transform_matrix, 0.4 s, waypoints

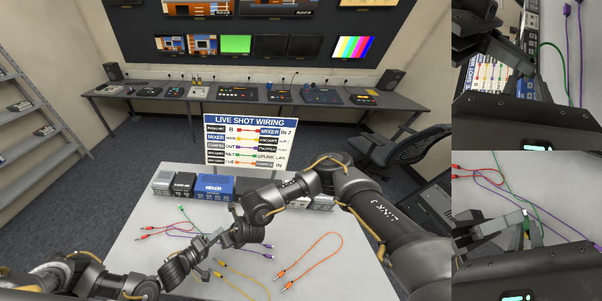R 351 29 132, 18 36 -92, 61 -77 -18, 14. L 363 52 129, 72 -68 -18, -12 13 -98, 32. Base. Camera 133 8 799, 74 7 -67, 9 -100 0
right matrix: 0.769 0.614 0.178 0.351 0.531 -0.768 0.357 0.029 0.356 -0.180 -0.917 0.132; gripper: 0.014
left matrix: -0.688 -0.119 0.716 0.363 -0.726 0.130 -0.676 0.052 -0.013 -0.984 -0.176 0.129; gripper: 0.032
base: 0.000 0.000 0.000

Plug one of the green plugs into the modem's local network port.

right matrix: 0.768 0.615 0.179 0.351 0.531 -0.768 0.358 0.029 0.358 -0.180 -0.916 0.132; gripper: 0.000
left matrix: -0.688 -0.119 0.716 0.351 -0.726 0.131 -0.675 0.067 -0.013 -0.984 -0.176 0.132
